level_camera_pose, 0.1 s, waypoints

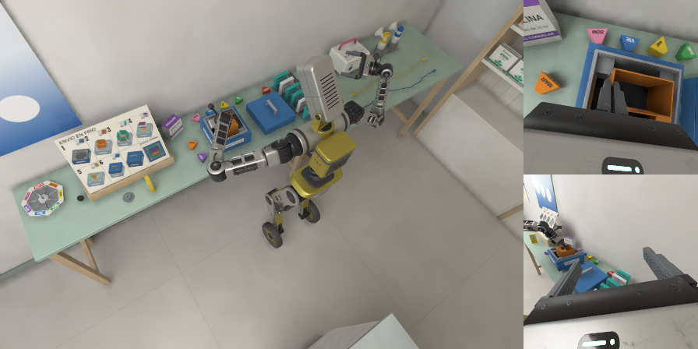R 523 1100 1284, -96 7 27, 23 -36 91, 110. L -147 1392 1086, -29 81 51, 87 0 49, 3. Base. Camera 1509, 7 87 48, 100 -8 0
R631775571404507527523464591110 L463848521471581551587500549003 B500500500

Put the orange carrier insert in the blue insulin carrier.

L463855522471581551587500549000
